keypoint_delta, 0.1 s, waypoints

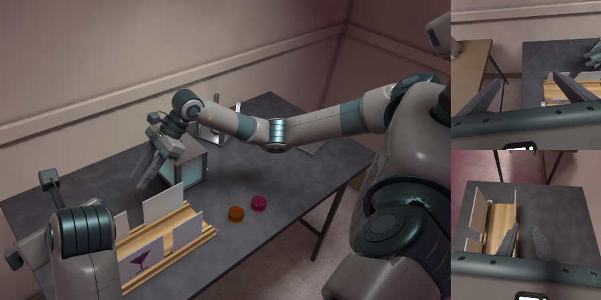R -191 713 714, -50 80 -33, -55 0 83, 36. L -289 563 416, -51 69 52, 68 -4 73, 128. Camera 908, 5 63 77, 100 -8 0

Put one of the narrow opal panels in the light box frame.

R467518457511498492502497485 L500500500502499501500500502
